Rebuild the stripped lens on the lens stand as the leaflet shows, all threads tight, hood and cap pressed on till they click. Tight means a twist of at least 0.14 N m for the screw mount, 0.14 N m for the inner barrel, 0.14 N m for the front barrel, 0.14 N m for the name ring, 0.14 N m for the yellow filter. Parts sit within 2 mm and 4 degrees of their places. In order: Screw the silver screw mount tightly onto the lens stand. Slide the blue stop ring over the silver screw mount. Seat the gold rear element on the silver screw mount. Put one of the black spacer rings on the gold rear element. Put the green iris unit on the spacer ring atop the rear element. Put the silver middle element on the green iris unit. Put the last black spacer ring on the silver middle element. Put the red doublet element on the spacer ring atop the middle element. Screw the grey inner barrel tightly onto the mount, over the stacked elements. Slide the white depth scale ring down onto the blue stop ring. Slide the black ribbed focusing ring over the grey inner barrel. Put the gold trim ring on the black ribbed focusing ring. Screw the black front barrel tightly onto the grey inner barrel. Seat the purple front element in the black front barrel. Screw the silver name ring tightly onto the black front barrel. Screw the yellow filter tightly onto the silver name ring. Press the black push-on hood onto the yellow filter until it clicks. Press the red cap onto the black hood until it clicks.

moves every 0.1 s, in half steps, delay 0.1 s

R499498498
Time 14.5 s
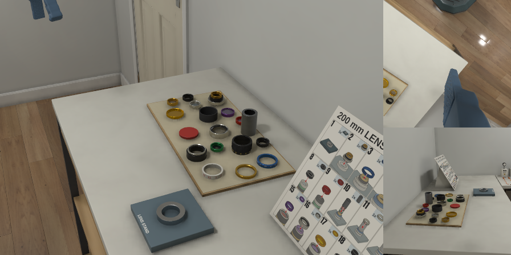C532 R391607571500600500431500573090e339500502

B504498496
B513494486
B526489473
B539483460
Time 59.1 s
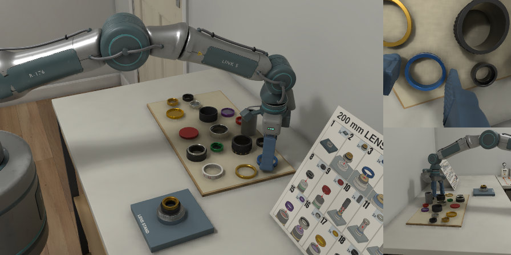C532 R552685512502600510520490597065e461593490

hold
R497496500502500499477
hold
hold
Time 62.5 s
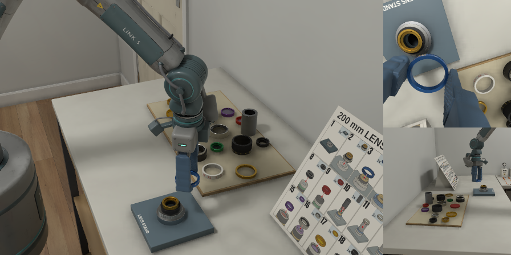C532 R496664462503599511520489597054e424539466

R457524466
R473522478
R485514492
hold
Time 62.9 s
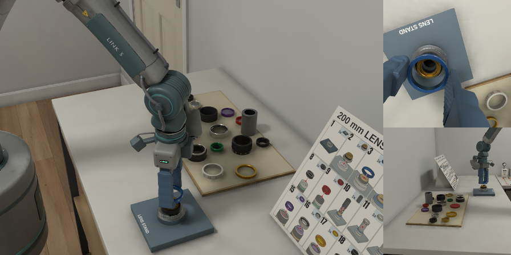C532 R489669456502599511520489597054e421538463

R497498500
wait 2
R498500501
R497504503
R497508503
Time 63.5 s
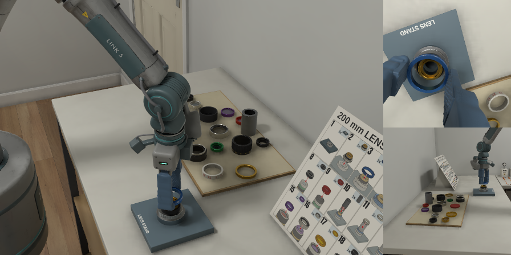C532 R489670455502599510520490597054e422538462

R497508503
R498508501
R498508501
R497508500
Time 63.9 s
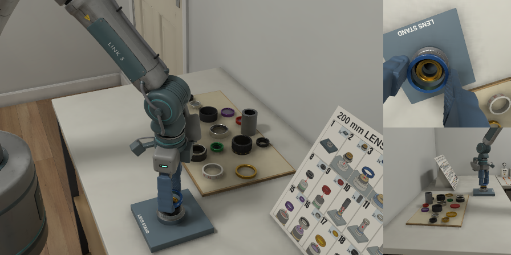C532 R489672456502599510520490597054e423539462

R497508500
R497508500
R498508501
R498508501
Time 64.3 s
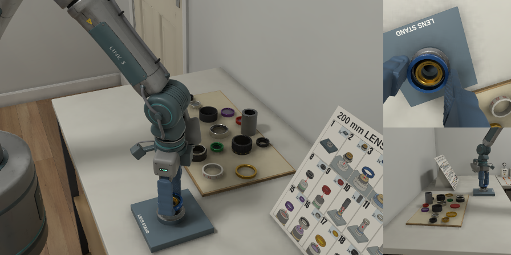C532 R489674456502599510520490597054e424540462

R497508503
R497510500
R497508500
R498506501
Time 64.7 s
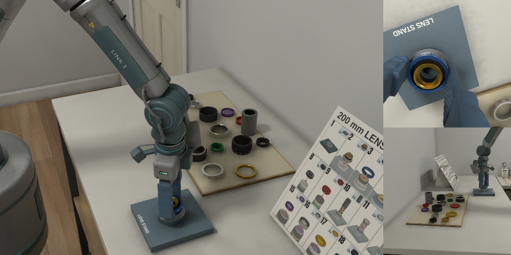C532 R489676456502599510520490597054e426541462

hold
hold
R497498503502500499510
hold
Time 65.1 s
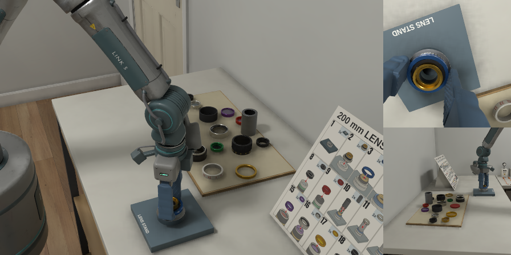C532 R489677456502600510520490597054e426541462

R497496503
R498496501
hold
R498494501
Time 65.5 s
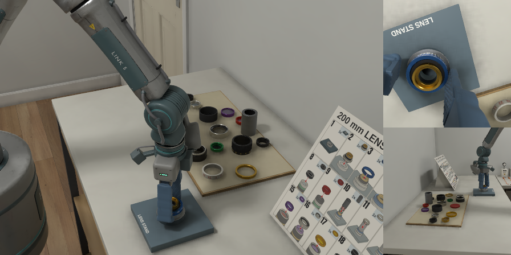C532 R489677456502599510520489597065e426541462

R498482501
R498466507500502500500
R498456525500504500500
R498456549500506500483
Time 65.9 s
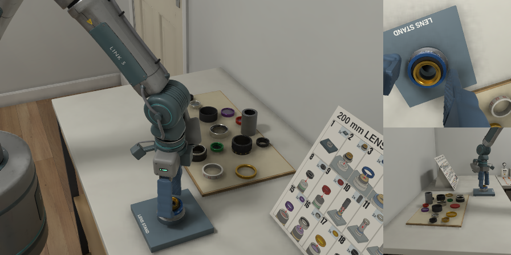C532 R489673457502599510521489597065e424540462

R497464582500510500500
R498476605500514500500
R498484623500518500500
R499492630500520500500
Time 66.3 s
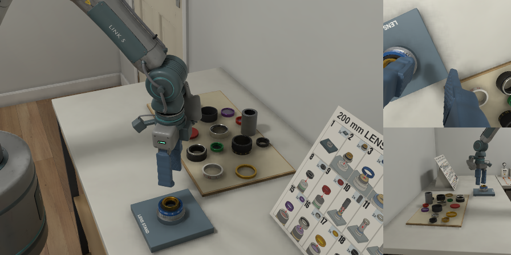C532 R489667474503599510529490595048e419536470

R498494633500520500500
R498498633503520500500
R498500633503520500500
R497502632503522500500
